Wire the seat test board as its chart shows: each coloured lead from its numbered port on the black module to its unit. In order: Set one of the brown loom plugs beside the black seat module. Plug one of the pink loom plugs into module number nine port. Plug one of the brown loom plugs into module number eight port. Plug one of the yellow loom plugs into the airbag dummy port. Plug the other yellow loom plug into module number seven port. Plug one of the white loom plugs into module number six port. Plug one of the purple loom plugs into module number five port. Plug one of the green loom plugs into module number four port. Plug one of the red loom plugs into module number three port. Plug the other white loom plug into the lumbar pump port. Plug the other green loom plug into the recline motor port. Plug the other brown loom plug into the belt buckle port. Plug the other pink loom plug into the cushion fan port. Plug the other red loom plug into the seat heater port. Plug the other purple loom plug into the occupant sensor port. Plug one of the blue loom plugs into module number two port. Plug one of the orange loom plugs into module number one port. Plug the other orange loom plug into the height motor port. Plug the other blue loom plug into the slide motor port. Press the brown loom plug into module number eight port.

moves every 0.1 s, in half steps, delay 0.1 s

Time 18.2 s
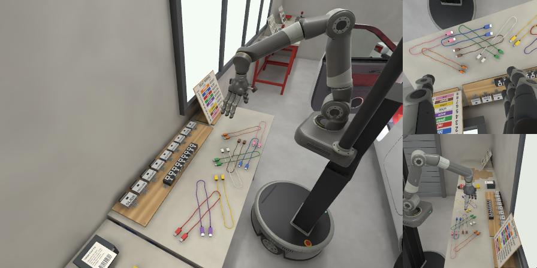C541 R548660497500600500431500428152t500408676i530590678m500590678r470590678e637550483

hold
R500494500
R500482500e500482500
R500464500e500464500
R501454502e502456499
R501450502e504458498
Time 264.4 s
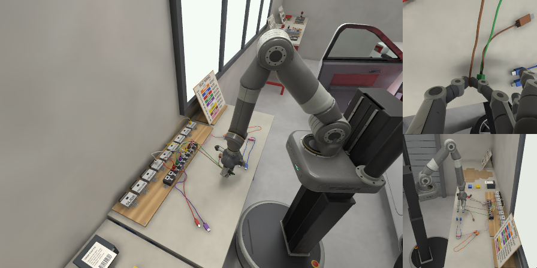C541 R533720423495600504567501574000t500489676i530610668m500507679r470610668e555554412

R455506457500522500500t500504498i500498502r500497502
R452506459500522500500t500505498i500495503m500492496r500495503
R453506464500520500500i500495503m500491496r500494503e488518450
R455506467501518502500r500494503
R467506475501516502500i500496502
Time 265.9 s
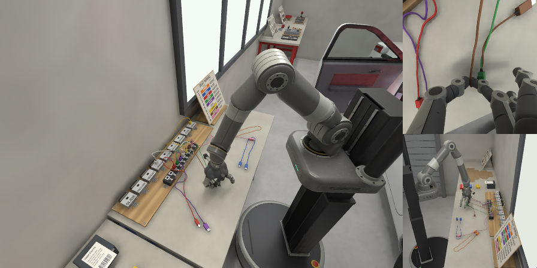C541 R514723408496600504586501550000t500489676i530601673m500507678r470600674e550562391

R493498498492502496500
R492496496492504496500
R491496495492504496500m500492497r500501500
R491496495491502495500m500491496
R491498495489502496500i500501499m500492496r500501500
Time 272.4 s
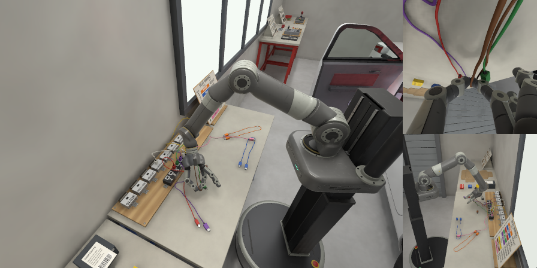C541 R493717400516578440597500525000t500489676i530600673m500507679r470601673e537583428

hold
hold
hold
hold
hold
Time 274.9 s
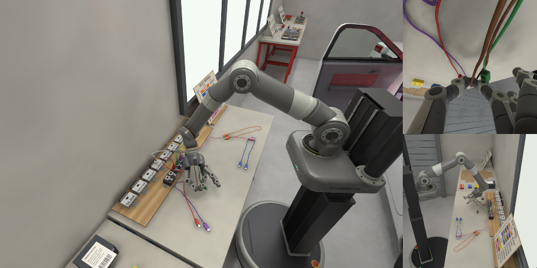C541 R493717400516578440597500525000t500489676i530600673m500507679r470601673e537583428

hold
hold
hold
hold
hold
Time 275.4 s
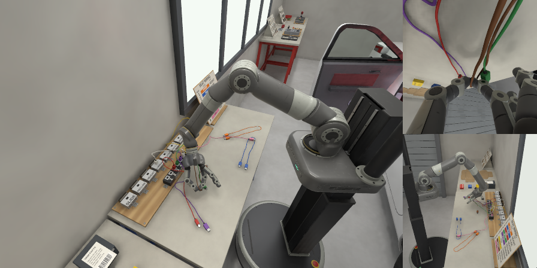C541 R493717400516578440597500525000t500489676i530600673m500507679r470601673e537583428

hold
hold
hold
hold
hold
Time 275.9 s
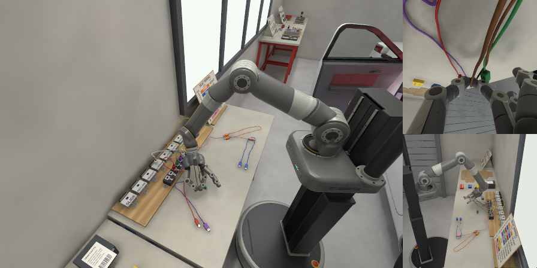C541 R493717400516578440597500525000t500489676i530600673m500507679r470601673e537583428

hold
hold
hold
hold
hold
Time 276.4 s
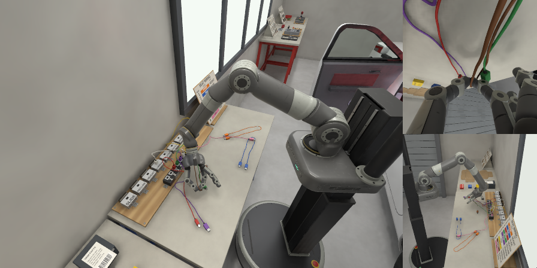C541 R493717400516578440597500525000t500489676i530600673m500507679r470601673e537583428

hold
hold
hold
hold
hold
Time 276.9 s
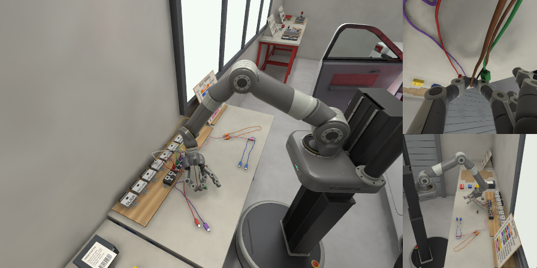C541 R493717400516578440597500525000t500489676i530600673m500507679r470601673e537583428

hold
hold
hold
hold
hold
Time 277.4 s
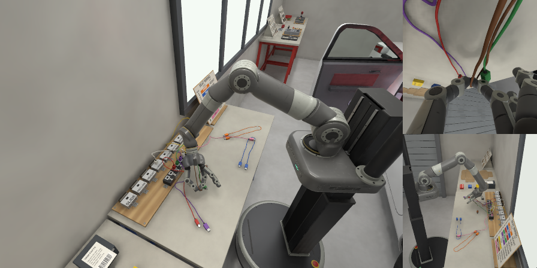C541 R493717400516578440597500525000t500489676i530600673m500507679r470601673e537583428

hold
hold
hold
hold
hold
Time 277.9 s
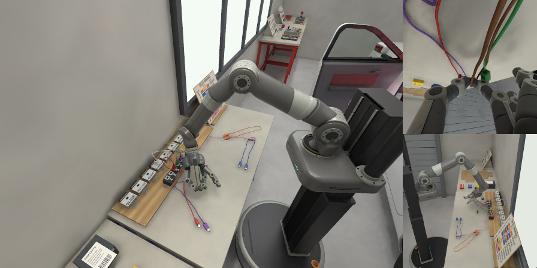C541 R493717400516578440597500525000t500489676i530600673m500507679r470601673e537583428

hold
hold
hold
hold
hold
hold
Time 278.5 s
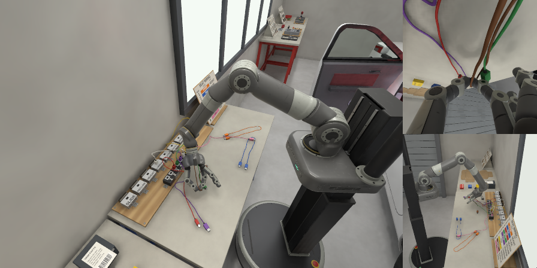C541 R493717400516578440597500525000t500489676i530600673m500507679r470601673e537583428

hold
hold
hold
hold
hold
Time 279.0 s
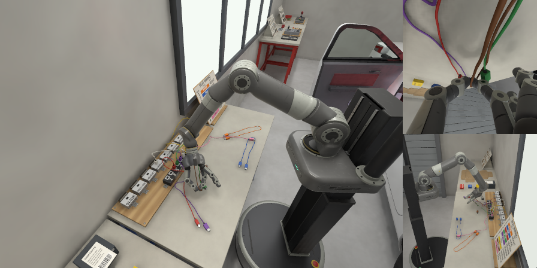C541 R493717400516578440597500525000t500489676i530600673m500507679r470601673e537583428

hold
hold
hold
hold
hold
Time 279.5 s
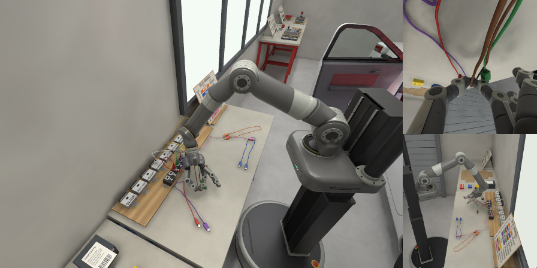C541 R493717400516578440597500525000t500489676i530600673m500507679r470601673e537583428

hold
hold
hold
hold
hold
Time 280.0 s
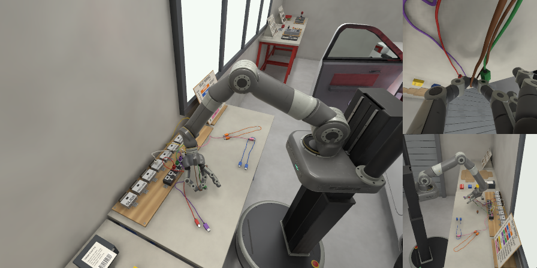C541 R493717400516578440597500525000t500489676i530600673m500507679r470601673e537583428

hold
hold
hold
hold
hold
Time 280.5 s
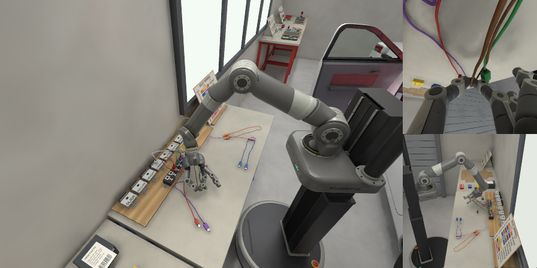C541 R493717400516578440597500525000t500489676i530600673m500507679r470601673e537583428

hold
hold
hold
hold
hold
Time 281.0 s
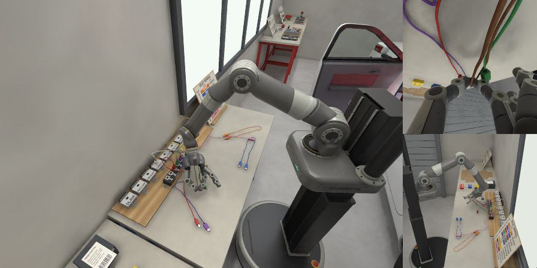C541 R493717400516578440597500525000t500489676i530600673m500507679r470601673e537583428

hold
hold
hold
hold
hold
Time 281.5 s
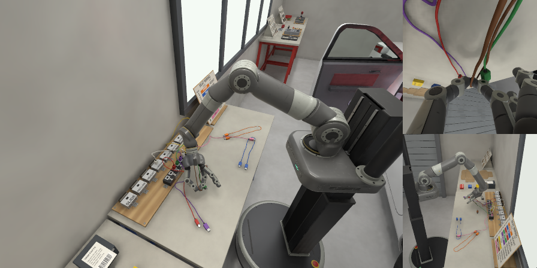C541 R493717400516578440597500525000t500489676i530600673m500507679r470601673e537583428

hold
hold
hold
hold
hold
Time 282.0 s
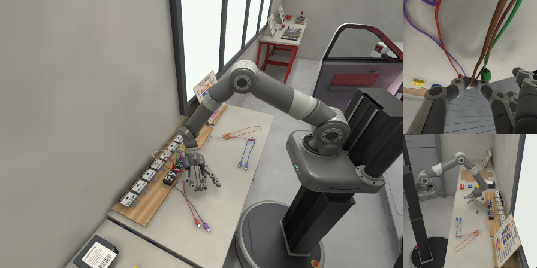C541 R493717400516578440597500525000t500489676i530600673m500507679r470601673e537583428

R501492502501500502500
R504482502504500502500
R508472504504500502500
R509464505507498502500
R509460508510496502500
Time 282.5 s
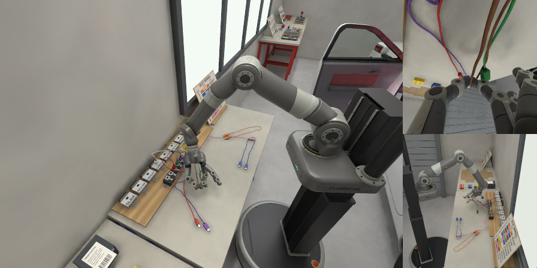C541 R494713401515580442597500525000t500489676i530600673m500507679r470601673e539578427

R509454508510496502500
R510452510508496501500
R509454514508496501500
R509456514508498504500
R509456514508498504500
